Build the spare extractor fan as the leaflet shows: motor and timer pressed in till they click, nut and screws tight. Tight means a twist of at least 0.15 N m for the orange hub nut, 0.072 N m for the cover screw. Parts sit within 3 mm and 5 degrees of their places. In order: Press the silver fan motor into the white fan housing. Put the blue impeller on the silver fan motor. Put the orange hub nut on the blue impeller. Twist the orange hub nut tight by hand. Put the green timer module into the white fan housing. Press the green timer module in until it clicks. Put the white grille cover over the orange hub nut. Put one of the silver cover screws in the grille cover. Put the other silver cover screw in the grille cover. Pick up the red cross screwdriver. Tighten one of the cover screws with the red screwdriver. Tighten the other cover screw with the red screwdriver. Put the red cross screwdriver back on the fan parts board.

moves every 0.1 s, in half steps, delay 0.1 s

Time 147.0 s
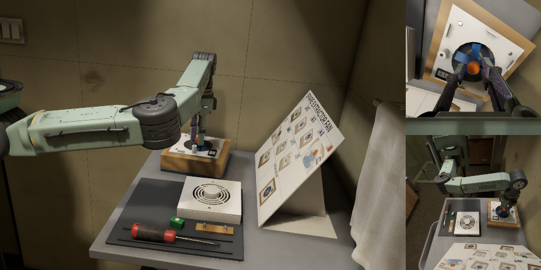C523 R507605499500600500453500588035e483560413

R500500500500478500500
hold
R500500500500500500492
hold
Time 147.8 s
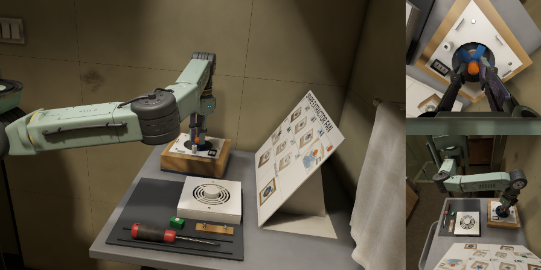C523 R507605499500600500465500594024e482557413

R500500500500626500500
R500500500500626500500
R500500500500624500500
R500500500500626500500
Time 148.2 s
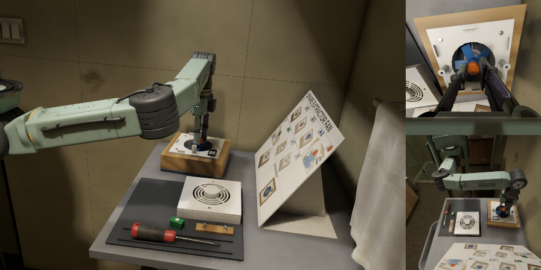C523 R507605499500600500540500592024e482555413

R500500500500624500500
R500500500500624500500
R500500500500626500500
R500500500500626500500
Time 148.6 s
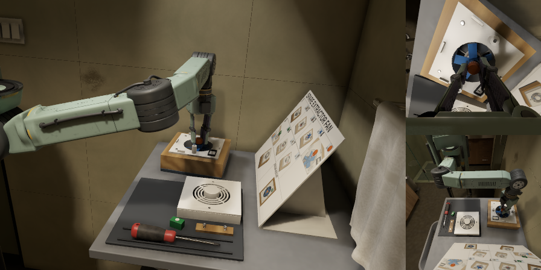C523 R506605499500600500597500526024e481551413

R500500500500624500500
R500500500500624500500
R500500500500626500500
R500500500500626500500
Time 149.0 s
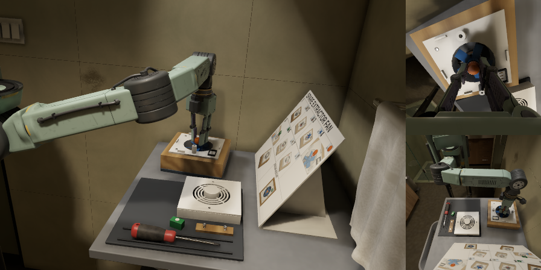C523 R506605499500600500580500440024e480547413

R500500500500628500500e496490499
R500500500500626500500e502508499
R500500500500624500500
R500500500500624500500e502506499
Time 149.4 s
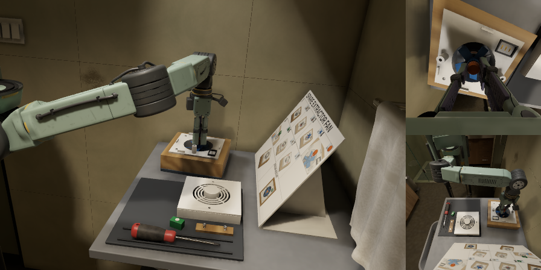C523 R507605499500600500502500400024e479545413

R500500500500624500500e502506499
R500500500500626500500
R500500500500626500500
R500500500500624500500
